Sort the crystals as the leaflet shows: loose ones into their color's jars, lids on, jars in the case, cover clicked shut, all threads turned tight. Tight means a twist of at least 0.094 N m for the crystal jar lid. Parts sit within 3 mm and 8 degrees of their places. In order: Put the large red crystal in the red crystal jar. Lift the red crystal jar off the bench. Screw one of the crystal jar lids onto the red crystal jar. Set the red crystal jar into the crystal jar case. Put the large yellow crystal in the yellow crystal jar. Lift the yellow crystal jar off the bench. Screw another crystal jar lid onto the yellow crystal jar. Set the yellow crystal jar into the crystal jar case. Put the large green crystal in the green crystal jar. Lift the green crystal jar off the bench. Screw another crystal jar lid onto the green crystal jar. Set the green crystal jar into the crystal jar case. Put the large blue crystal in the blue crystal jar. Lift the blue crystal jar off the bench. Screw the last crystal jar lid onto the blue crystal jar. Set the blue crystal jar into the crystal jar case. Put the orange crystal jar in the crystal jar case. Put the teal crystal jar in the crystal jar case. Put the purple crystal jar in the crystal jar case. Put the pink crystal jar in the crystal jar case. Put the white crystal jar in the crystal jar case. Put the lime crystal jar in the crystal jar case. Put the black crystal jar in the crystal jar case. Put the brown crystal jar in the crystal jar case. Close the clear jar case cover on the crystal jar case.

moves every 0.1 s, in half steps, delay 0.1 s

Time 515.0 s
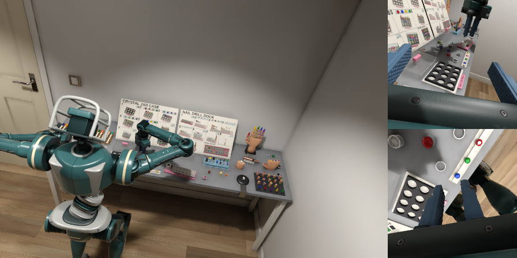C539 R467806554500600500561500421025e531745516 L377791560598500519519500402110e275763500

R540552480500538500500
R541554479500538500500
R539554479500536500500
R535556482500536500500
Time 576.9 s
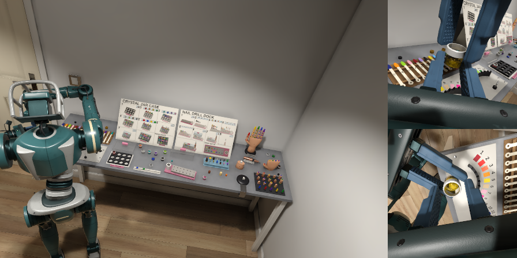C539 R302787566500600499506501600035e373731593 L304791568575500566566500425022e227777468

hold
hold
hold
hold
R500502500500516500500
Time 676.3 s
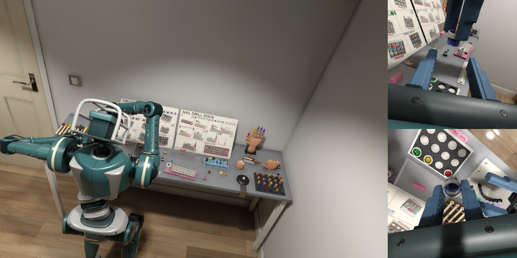C539 R420787562500600499431499428024e481701531 L406791560598500518518500402043e300770504

R507544504500468500500 L394500482
R510564506500466500500 L400500483
R512576507500466500500 L420502486
R512582507500466500500e495538527 L447502491e499478478
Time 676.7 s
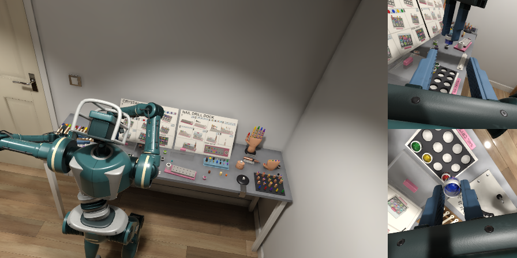C539 R422798563500600499451499413024e482706536 L384791556598500519519500402043e297753492

R511582509500466500500 L474502496
R507582507500468500500
R507580504502468501500 L500500500
R503570502502468501500
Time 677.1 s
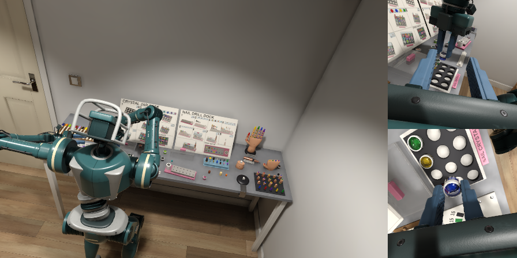C539 R424816564500600499474499403024e481716542 L379791555598500518518500402043e297750489

R502550501500472500500
R502532501500478500500
R502516501500488500500e505516508
Re504508505
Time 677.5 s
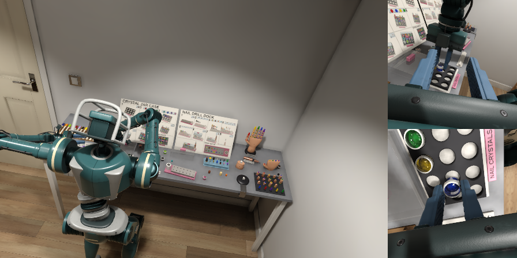C539 R424826564500600499493499400024e480724546 L379791555598500518518500402043e297750489

hold
hold
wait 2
R498504499
R497508501
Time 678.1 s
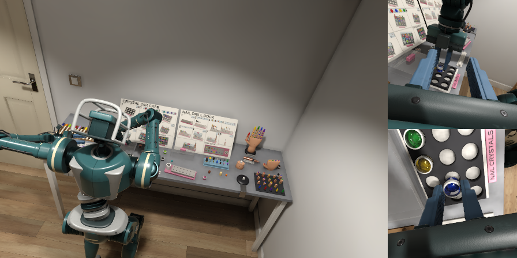C539 R424827564500600499493499400024e481725547 L379791555598500518518500402043e297750489

R497512501e500512504
R500516500e505518508
R501520498e506522509 L500500500
R500520500e505520508
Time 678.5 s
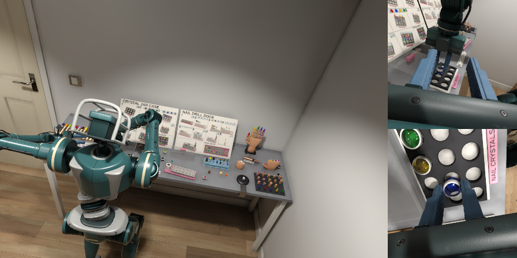C539 R424829564500600499493499400024e480727548 L379791555598500518518500402043e297750489

R500516500e501516506
R500512500
R500508500
hold
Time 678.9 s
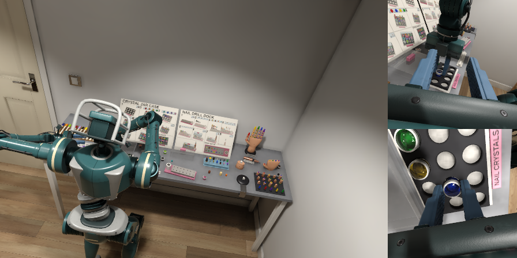C539 R424833564500600499493499400024e481731549 L379791555598500518518500402043e297750489

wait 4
R500502500
hold
hold
R500502500500500500511
hold
hold
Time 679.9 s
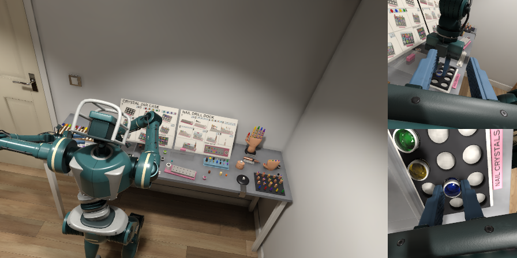C539 R424833564500600499493499400029e481731549 L379791555598500518518500402043e297750489

hold
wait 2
R500488500
R502474504500498500500
R518470520500484500500
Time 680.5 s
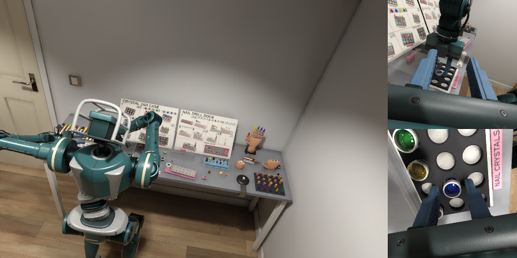C539 R424832564500600499493499400035e481731549 L379791555598500518518500402043e297750489

R534476537500470500500
R550488552500464500500
R558496562500464500500
R561500566500464500500
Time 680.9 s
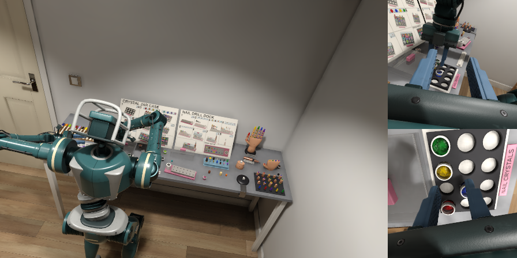C539 R430827572500600499512499401035e489731549 L379791555598500518518500402043e297750489

R561502566500464500500
R561504566500462500500
R561504566501462498500
R560504563501464498500
